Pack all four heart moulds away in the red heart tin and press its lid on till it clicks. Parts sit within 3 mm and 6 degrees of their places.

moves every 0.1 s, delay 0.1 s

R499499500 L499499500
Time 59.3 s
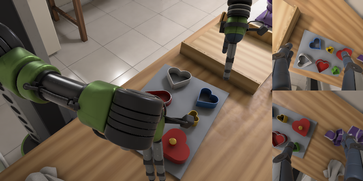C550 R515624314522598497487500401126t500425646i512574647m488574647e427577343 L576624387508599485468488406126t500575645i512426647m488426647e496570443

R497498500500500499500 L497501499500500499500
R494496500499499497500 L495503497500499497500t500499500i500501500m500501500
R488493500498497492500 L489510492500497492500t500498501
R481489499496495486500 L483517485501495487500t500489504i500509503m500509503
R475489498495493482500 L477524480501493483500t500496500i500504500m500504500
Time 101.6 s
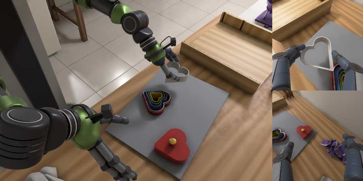C550 R496620311571570498508489401126t500425646i512574647m488574647e397589355 L539653408568573506499509400076t500546645i512459647m488447646e431591469

L489499487500526499500t500498500m500506500
L488499487500525499500
L488499487500525500500i500498500m500505501
L488499487499525500500t500496500i500499500m500506501
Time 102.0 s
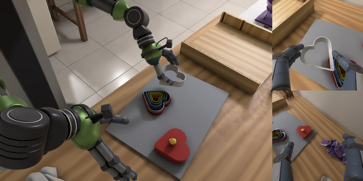C550 R496620311571570498508489401126t500425646i512574647m488574647e397589355 L536653404567573487472509405079t500547645i512456647m488448646e430591469

L489498487499526500500t500495500i500501500m500509501
L489499487499526500500t500492500i500504500m500511500
L489499487500525500500t500489500i500506500m500513500
L489499487500525500500t500490500
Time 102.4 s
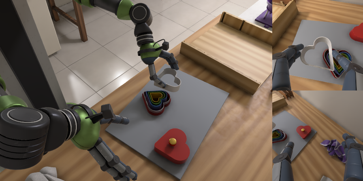C550 R496620311571570498508489401126t500425646i512574647m488574647e397589355 L532653399561573469447509416078t500547645i512456647m488448646e431591467

L489499487500525500500t500492500i500501500m500510500
L490499487500525500500t500495500i500498500m500508500
L490499487500525500500t500497500i500497500m500507500
L489499487500525501500i500496500
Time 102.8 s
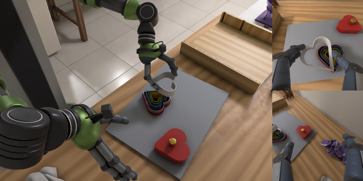C550 R496620311571570498508489401126t500425646i512574647m488574647e397589355 L529653394551573453426509433076t500546645i512459647m488447646e436591465

L489499487500525501500t500498500m500506500
L490499487500525501500
L490500487500525500500i500498500
L491500487500523500500t500496500i500499500m500508501
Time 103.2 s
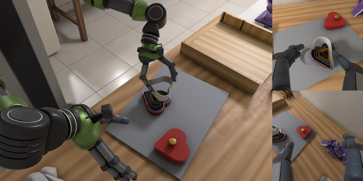C550 R496620311571570498508489401126t500425646i512574647m488574647e397589355 L525653390536573442411509456078t500547645i512456647m488447646e443591462

L491502489500521500500t500494500i500502500m500509501
L493503492500515500500t500492500i500503500m500511501
L496504496t500491500i500504500m500512500
L498503498500504500500m500510500
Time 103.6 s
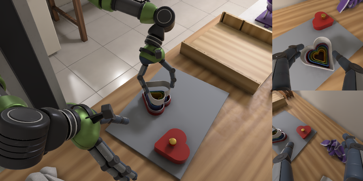C550 R496620311571570498508489401126t500425646i512574647m488574647e397589355 L522653386522573435403509477078t500547645i512457647m488448646e450590459

Lt500494500i500501500m500509500
Lt500496500i500498500m500508500
Lt500497500i500497500m500507501
hold
Lt500498500i500498500m500506501
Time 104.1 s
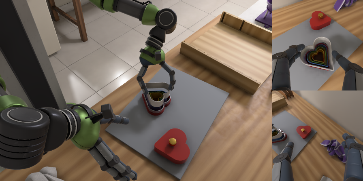C550 R496620311571570498508489401126t500425646i512574647m488574647e397589355 L522654385519573434402509481078t500547645i512457647m488447646e452590458

Lt500497500m500507500
Lt500494500i500502500m500511500
L499500501t500490500i500505500m500513500
L499502501499500500500t500489499m500514500
L499504502498500499500t500490499i500503500m500511500
L500507501t500494500i500499500m500509500
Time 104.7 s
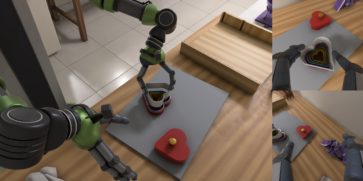C550 R496620311571570498508489401126t500425646i512574647m488574647e397589355 L522655385519573434402509481076t500546645i512459647m488448646e452590458

L499510501t500496500i500497500m500508500
L499512501t500498500i500496500
L499513501m500507500
L499514501t500498500i500497500
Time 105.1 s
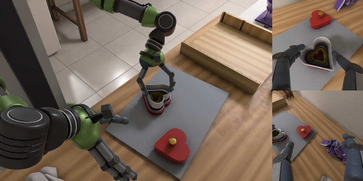C550 R496620311571570498508489401126t500425646i512574647m488574647e397589355 L522657385520571433402509481076t500546645i512458647m488447646e452590458

L500514500m500506501
L499513500i500498500m500505501
L499512500i500499500m500506501
L499508501t500494500i500502500m500510500
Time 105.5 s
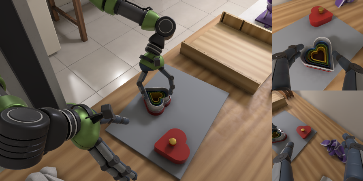C550 R496620311571570498508489401126t500425646i512574647m488574647e397589355 L522662385520571433402509481079t500547645i512455647m488447646e454590458

L499505501t500490500i500505500m500513500
Lt500488500i500507500m500514500
Lt500490500i500504500m500512501
Lt500493500i500500499m500510500
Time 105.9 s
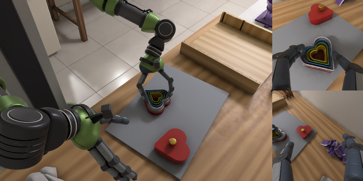C550 R496620311571570498508489401126t500425646i512574647m488574647e397589355 L522664385520571433402509481076t500546645i512459647m488448646e454590457

Lt500496500i500497500m500509500
Lt500497500i500496500m500508500
Lt500498500i500496500m500507500
Lt500498500i500498500m500505500
Lt500499500i500501500m500501500
Lt500499500m500499500
Lt500501500i500499500m500498500
Lt500503500i500497500m500497500
